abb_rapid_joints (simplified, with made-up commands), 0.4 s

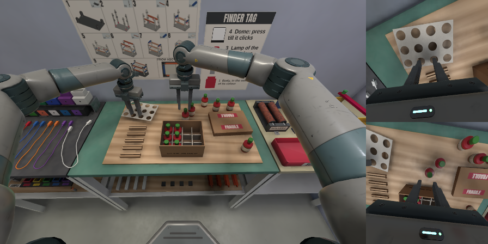R joints 89 13 -88 78 -91 91 -114, 665 -6 138, -2 0 -100, -1 -100 0, 38. L joints 87 37 -98 80 89 -80 31, 701 266 59, 1 0 -100, -22 -98 0, 38. Torso joints 688. Base. Head 0 48. Camera 136 1 611, 67 0 -74, 0 -100 0
T_ROB_R: MoveAbsJ [88.6,12.6,-88.2,78.4,-91.0,91.3,-113.9], v10, fine, tool0;
T_ROB_R: g_MoveTo 38.2;
T_ROB_L: MoveAbsJ [87.1,36.8,-97.9,80.2,88.9,-79.7,31.0], v10, fine, tool0;
T_ROB_L: g_MoveTo 38.3;
Set_torso [688.0];
Set_base [0.0,0.0,0.0];
Set_head [0.0,47.8];

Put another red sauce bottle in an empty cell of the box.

T_ROB_R: MoveAbsJ [88.6,10.6,-88.4,69.6,-91.8,90.6,-120.7], v100, fine, tool0;
